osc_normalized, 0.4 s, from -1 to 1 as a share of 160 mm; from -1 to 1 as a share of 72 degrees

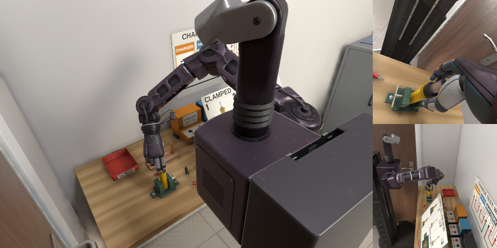R 364 63 124, 0 0 -100, -93 37 0, 37, tips 13 15 105, 20 65 106, 5 64 106, -8 34 52, -18 33 47. Base. Camera -189 265 697, 71 -40 -58, -52 -85 -6

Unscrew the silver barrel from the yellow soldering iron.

[-0.005, -0.002, 0.004, -0.006, 0.004, -0.629, 0.10, -0.001, 0.011, 0.000, 0.000, -0.007, 0.001, 0.000, 0.000, 0.000, 0.000, 0.000, 0.020, 0.004, 0.004, 0.008, 0.000, 0.000, 0.000]
